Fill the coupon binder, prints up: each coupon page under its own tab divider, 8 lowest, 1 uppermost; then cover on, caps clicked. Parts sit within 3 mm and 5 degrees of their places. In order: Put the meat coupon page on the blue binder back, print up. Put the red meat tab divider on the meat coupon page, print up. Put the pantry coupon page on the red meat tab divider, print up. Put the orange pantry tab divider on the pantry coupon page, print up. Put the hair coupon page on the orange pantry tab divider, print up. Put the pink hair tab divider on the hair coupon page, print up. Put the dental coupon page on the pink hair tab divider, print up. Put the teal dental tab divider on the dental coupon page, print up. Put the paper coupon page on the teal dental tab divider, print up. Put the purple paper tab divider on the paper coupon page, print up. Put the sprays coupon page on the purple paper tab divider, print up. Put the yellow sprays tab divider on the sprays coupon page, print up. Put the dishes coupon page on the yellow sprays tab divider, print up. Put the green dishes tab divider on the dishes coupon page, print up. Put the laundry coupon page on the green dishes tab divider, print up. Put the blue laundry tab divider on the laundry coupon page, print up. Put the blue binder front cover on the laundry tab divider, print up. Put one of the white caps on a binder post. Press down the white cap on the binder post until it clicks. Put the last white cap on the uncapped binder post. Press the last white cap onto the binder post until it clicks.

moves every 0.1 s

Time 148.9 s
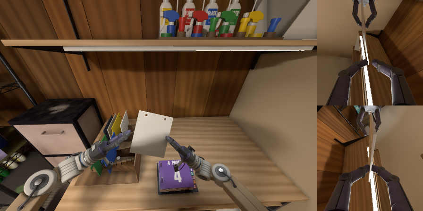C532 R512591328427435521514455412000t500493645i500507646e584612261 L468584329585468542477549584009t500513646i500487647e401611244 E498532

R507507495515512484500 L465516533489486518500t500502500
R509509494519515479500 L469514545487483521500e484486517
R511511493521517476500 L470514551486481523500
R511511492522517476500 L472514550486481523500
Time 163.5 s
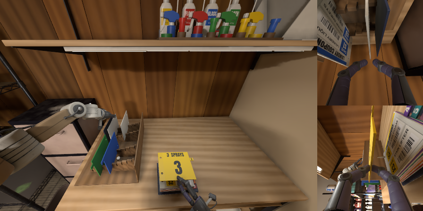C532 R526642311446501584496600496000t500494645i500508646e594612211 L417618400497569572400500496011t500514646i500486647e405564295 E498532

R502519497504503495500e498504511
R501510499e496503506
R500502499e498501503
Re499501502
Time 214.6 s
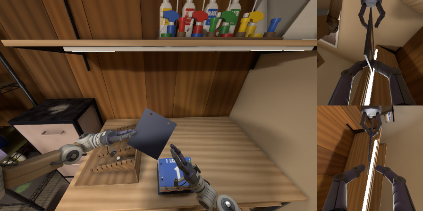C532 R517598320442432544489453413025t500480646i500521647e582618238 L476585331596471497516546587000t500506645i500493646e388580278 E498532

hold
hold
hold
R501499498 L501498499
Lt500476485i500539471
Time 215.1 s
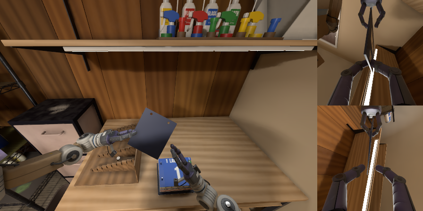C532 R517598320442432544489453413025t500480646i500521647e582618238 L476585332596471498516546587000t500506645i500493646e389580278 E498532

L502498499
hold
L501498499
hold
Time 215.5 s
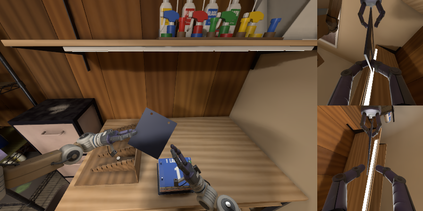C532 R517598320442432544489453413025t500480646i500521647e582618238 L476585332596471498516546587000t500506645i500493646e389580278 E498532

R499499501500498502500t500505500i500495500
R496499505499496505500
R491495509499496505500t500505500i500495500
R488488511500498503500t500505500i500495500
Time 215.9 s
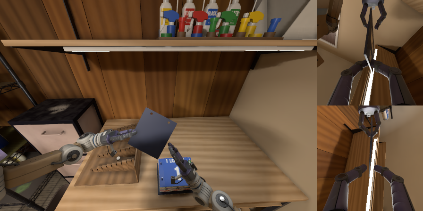C532 R514597323444429542496452413015t500485646i500516647e579618242 L476585332596471498516546587000t500506645i500493646e389580278 E498532

R489484509500499501500t500505500i500495500
R491487505t500505500i500495500
R495491502t500505500i500495500
Rt500505500i500495500
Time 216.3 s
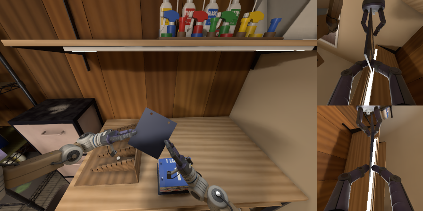C532 R511593325444429542496451413004t500491646i500511647e576618244 L476585332596471498516546587000t500506645i500493646e389580278 E498532

Rt500505500i500495500
Rt500501499i500498499
Rt500511494i500482491
R501499499t500521487i500468480
Rt500528482i500461471
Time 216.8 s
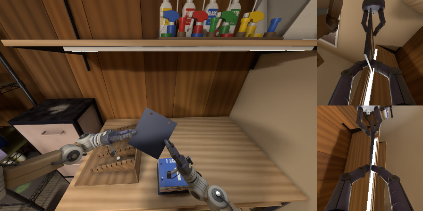C532 R511593325444429542496451413000t500493646i500508646e576618244 L476585332596471498516546587000t500506645i500493646e389580278 E498532

Ri500462472 Lt500487494i500523488
Lt500499500i500501500
Ri500462473 Lt500502500i500498500
Lt500504500i500496500
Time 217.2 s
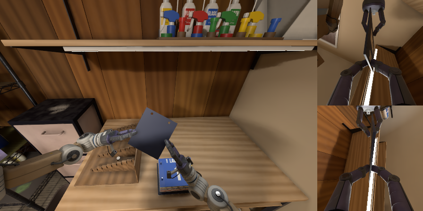C532 R511593325444429542496451413000t500494645i500508646e576618244 L476585332596470498516546587001t500508646i500491647e389580278 E498532

Lt500511499i500490499
Lt500519500i500483499
Lt500515500i500486500
Lt500508501
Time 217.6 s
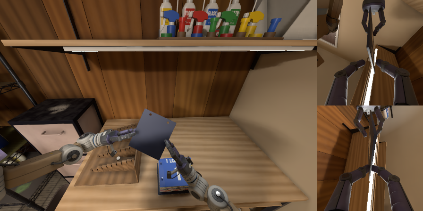C532 R511593325443429542496451413000t500494645i500508646e576618244 L476585332595470498516546587030t500524645i500478646e389580278 E498532

Li500497501
hold
hold
hold
L494501498
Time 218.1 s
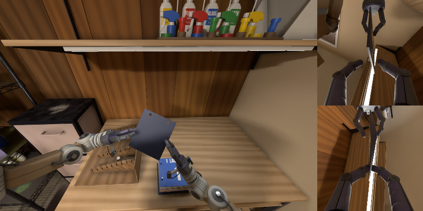C532 R511593325443429542496451413000t500494645i500508646e576618244 L476585332595470498516546587035t500526646i500475647e389580278 E498532

L483504499
R502500498502502497500 L473511501498497505500
R504502497506505491500 L468520504493492514500
R507505496511509484500 L469525508489487521500
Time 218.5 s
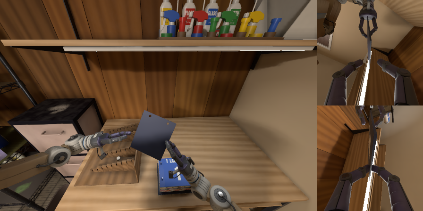C532 R512594325439432541487457410000t500494645i500508646e579618244 L464592334598483507503553585034t500526646i500475647e383577274 E498532

R510508494515514477500 L475528510487483526500e471460488
R512511494518517472500e533495495 L480530511486481529500
R513511493519517470500e533493493 L482529511485481529500
R513512493519517469500 L482530511484481530500
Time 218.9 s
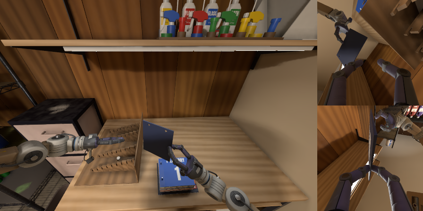C532 R516600323424451542454495411000t500494645i500508646e593616242 L455607340590528533457562566034t500526646i500475647e372561268 E498532

R511512492519517471500 L483529511485482530500
R510514492519517471500 L483530512485482530500
R510517492519517470500 L483529513485481530500
R510521490519517470500 L484530513485481530500
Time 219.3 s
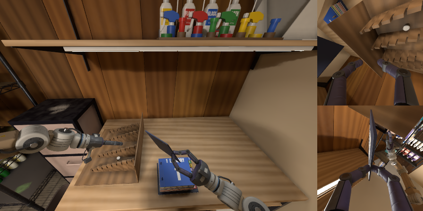C532 R520608320419474552442543431000t500494645i500508646e605611236 L446622346558570543418546536034t500526646i500475647e373552273 E498532

R509524489519518470500 L485530514485481530500
R508527489519518471500 L485530514485481530500e550485548
R507530488520517470500 L484530514485481530500
R507532487520517470500 L488528512488484525500
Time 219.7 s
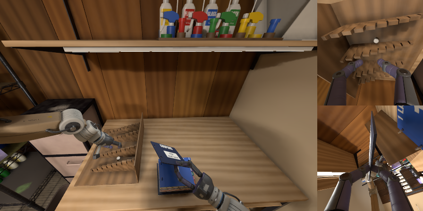C532 R523622315427492567457582462000t500494645i500508646e608609226 L437636352512593534401511505034t500526646i500475647e392547291 E498532

R506533487519517470500 L495525507492490516500
R505535486519518470500 L498519502496494509500
R504535487519518471500
R502533489515514476500
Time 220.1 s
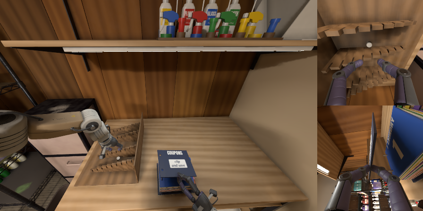C532 R526637311445500583491599495000t500494645i500508646e600611215 L435643353498595530400499497034t500526646i500475647e404550297 E498532

R501530493509508486500 L501500499
R501520498504503494500
R501507500
hold
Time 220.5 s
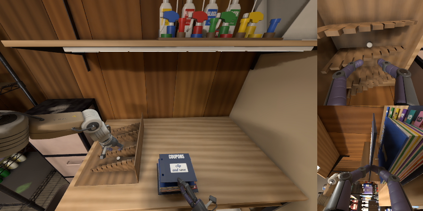C532 R526645310448500586500600500000t500494645i500508646e595612214 L435643353498595530400499497034t500526646i500475647e405550297 E498532

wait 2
R500499499 L500498499
hold
L499499499
L499499499
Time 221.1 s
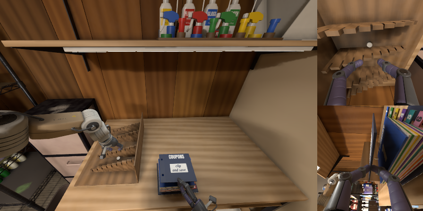C532 R526645310448500586500600500000t500494645i500508646e595612214 L435643353499595530400499497034t500526646i500475647e405550297 E498532

hold
hold
R499500499499499499500 L501510499
R497502499496499498500 L501522499
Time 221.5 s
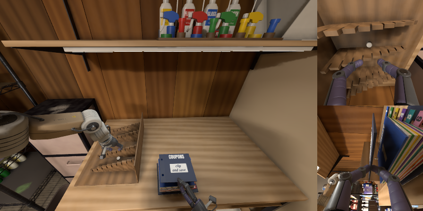C532 R526645310448500586500600500000t500494645i500508646e595612214 L435644353499595530400499497034t500526646i500475647e405551297 E498532

R497503500491499498500 L501533499499500500500
R499504500486499498500 L501537499
R501503500483500499500 L501535499500500499500
R501501499482500499500 L500528498
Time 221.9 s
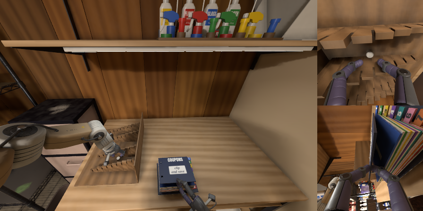C532 R525648310448518583503598480000t500494645i500508646e597611214 L436660353499596528400500497034t500526646i500475647e410561297 E498532

R500499499481500499500 L500521498
R500499500482500499500 L501513499
R500500500483500499500t500525485i500461472 L500506499
R500500500485500499500
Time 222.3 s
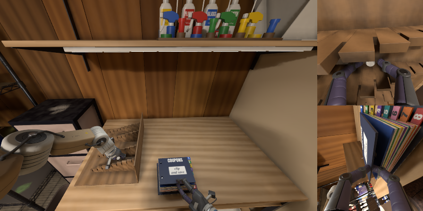C532 R525648310448540575504589455000t500495644i500509646e600611217 L436667354499596529400500497034t500526646i500475647e412566297 E498532

R500499500491500499500
hold
Ri500460470
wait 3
R499499499
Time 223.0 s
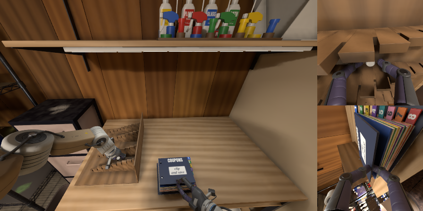C532 R525649311448546572505586449000t500495644i500509647e601611219 L436667354499596529400500497034t500526646i500475647e412566297 E498532

R498499500
Lt500499500
hold
Rt500523486i500459469
hold
Rt500512494i500477488 Lt500495500i500505500
Rt500501500i500499500 L499501498
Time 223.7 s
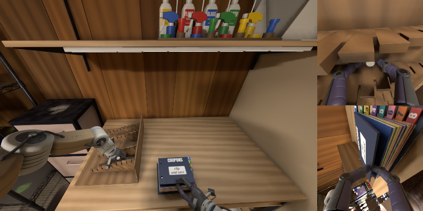C532 R525649311448546572505586449000t500495644i500509647e601611219 L436667354499596529400500497032t500524646i500476647e412566297 E498532

Rt500498500i500502500
Rt500496500i500503500 Lt500495500i500505500
Rt500488500i500508498 Lt500495500i500505500
Rt500485501i500510499 Lt500495500i500505500
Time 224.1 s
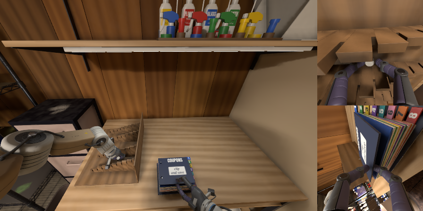C532 R525649311448546572505585448012t500488645i500515647e601611219 L435667354499596529400500497023t500520646i500481647e412566297 E498532

Rt500489501i500510498 Lt500489496i500516494
Rt500495501 Lt500478490i500530485
Ri500507500 Lt500475488i500533482
Ri500507502 Lt500483493i500523489
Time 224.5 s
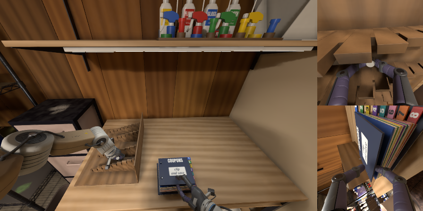C532 R525648311448546572505586448023t500480646i500519644e601611219 L435667354499596529400500497014t500516645i500486645e412566297 E498532

R500499499 Lt500486495i500520492
R500498499i500507503
R509496491i500507503
R523495476 Li500520492
